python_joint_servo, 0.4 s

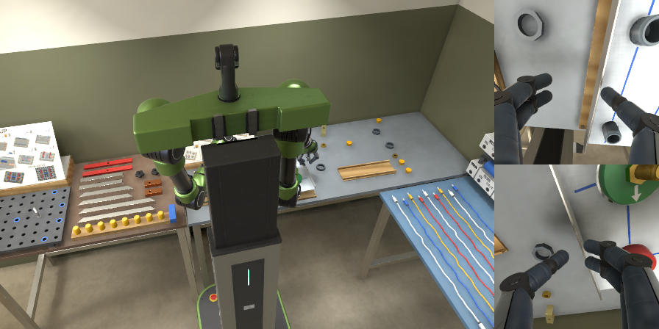R joints 24 -4 112 -40 -89 -103, 417 -453 113, 15 -8 -98, 24 97 -5, 18, tips 0 -18 145, 12 17 147, -12 17 146. L joints -34 10 96 32 -83 127, 448 -98 114, -1 1 -100, 0 -100 -1, 58, tips 0 38 145, 12 -37 147, -12 -37 147. Torso joints 718. Base. Camera -907 151 1423, 72 -15 -68, -23 -97 -2
right.servo_j([0.423, -0.070, 1.947, -0.699, -1.550, -1.800])
right.gripper.move(0.018)
right.move_thumb(0.000, -0.018, 0.145)
right.move_index(0.012, 0.017, 0.147)
right.move_middle(-0.012, 0.017, 0.146)
left.servo_j([-0.593, 0.181, 1.678, 0.566, -1.451, 2.214])
left.gripper.move(0.058)
left.move_thumb(0.000, 0.038, 0.145)
left.move_index(0.012, -0.037, 0.147)
left.move_middle(-0.012, -0.037, 0.147)
torso.move(0.718)
base.move(0.000, 0.000, 0.000)

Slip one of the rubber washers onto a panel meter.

right.servo_j([0.453, -0.177, 2.060, -0.697, -1.724, -1.067])
right.move_index(0.012, 0.017, 0.146)
left.servo_j([-0.297, 0.206, 1.665, 0.651, -1.603, 2.007])
left.gripper.move(0.059)
left.move_thumb(0.000, 0.039, 0.145)
left.move_index(0.012, -0.037, 0.146)
left.move_middle(-0.012, -0.037, 0.146)
